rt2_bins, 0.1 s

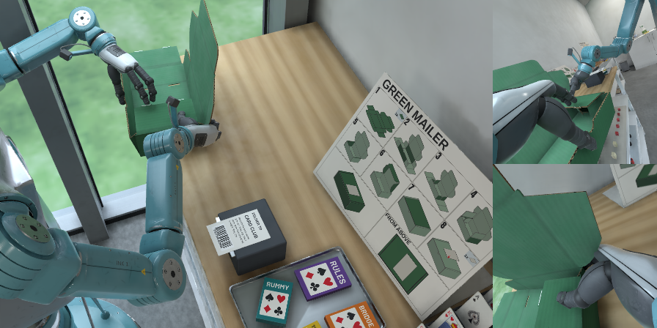R 549 77 893, 29 86 -42, 76 -47 -45, 52, tips 19 14 124, 21 79 125, 4 83 126. L 463 214 908, -8 -52 -85, -37 80 -46, 81, tips 16 0 126, 21 -94 127, 4 -98 126. Base. Camera 96 -745 1908, 37 49 -79, 80 -60 -1

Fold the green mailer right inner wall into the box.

0 128 128 128 128 128 128 120 128 127 128 128 128 128 128 128 128 124 118 126 131 126 121 65 128 127 128 128 129 128 128 128 128 128 128 128
